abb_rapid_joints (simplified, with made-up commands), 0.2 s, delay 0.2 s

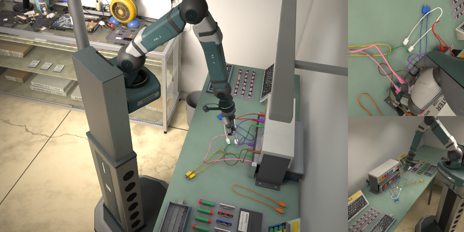R joints 53 40 124 -4 -98, 303 -380 182, -27 -64 -72, 70 39 -60, 0, tips 18 36 106, 19 54 108, 7 44 63. Torso joints 838. Base. Camera -527 -981 1255, 46 56 -69, 77 -63 0
MoveAbsJ [52.9,39.9,124.2,-4.1,-97.5], v10, fine, tool0;
g_MoveTo 0.0;
Set_thumb [18.2,35.6,105.8];
Set_index [18.9,54.4,107.6];
Set_middle [6.7,44.4,63.1];
Set_torso [837.5];
Set_base [0.0,0.0,0.0];

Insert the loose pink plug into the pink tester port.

MoveAbsJ [53.1,48.1,107.8,4.5,-103.2], v400, fine, tool0;
Set_thumb [19.6,44.3,101.9];
Set_index [20.7,44.9,101.7];
Set_middle [6.7,44.5,63.1];
